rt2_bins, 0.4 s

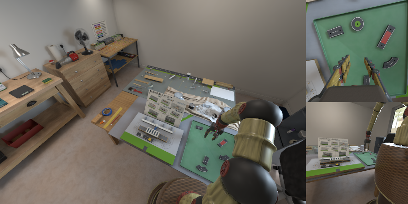R 546 -255 121, 0 1 -100, -46 -89 -1, 49. Base. Camera 58 198 1048, 67 8 -73, 12 -99 0

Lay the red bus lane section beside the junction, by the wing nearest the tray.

0 131 53 127 129 128 73 160 128 128 128
